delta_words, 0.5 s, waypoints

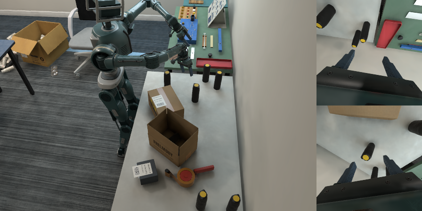R 163 1217 1442, 23 96 -13, -59 24 77, 80. L 199 1158 1742, 62 77 -17, 26 0 96, 82. Base. Camera 1496, -3 73 68, 100 4 0

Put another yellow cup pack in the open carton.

R right 15 down 66 away 5 tipaway 15 cw 45 tipright 21 close 1 L right 76 down 122 near 50 tipaway 2 cw 5 tipleft 6 close 3 B500500500
